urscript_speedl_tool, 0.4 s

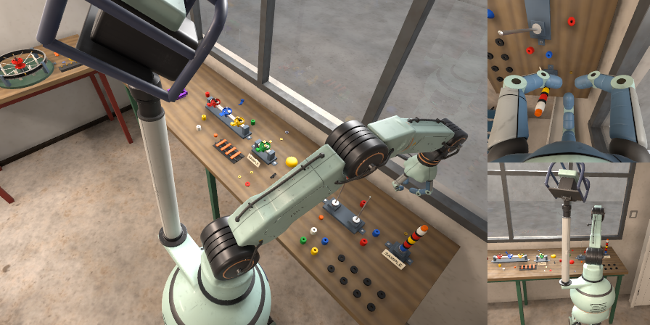R 557 795 558, 0 100 1, 96 -1 27, 23, tips 0 -20 133, 17 9 132, -18 10 132. Base. Camera 1021, 0 76 64, 100 0 0

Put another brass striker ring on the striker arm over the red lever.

speedl(in_tool([-0.164, 0.118, 0.062, 0.00, 0.01, 0.35]), a=5)
rq_move(213)
set_thumb([0.000, 0.000, 0.000])
set_index([0.000, 0.000, 0.000])
set_middle([0.000, 0.000, 0.000])
set_base([0.000, 0.000, 0.000])
